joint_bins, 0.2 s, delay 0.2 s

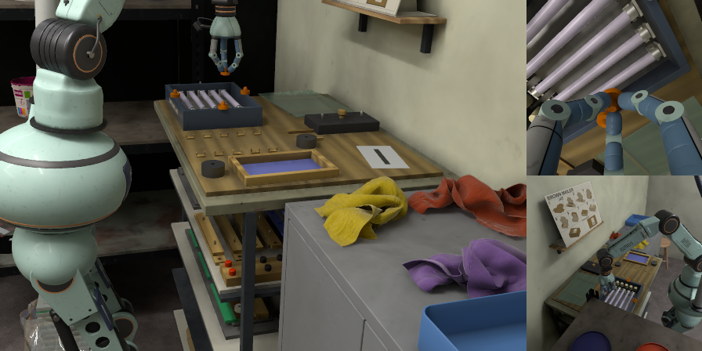R joints -41 34 83 -4 59 20, 432 369 139, 0 -1 -100, 92 39 0, 12, tips 0 -13 147, 11 7 147, -14 8 147. Torso joints 315. Base. Camera -3 -1356 495, 29 88 -37, 95 -30 3

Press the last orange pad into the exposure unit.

115 137 117 126 131 133 0 128 128 128 128 128 128 128 128 128 128 128 128 128
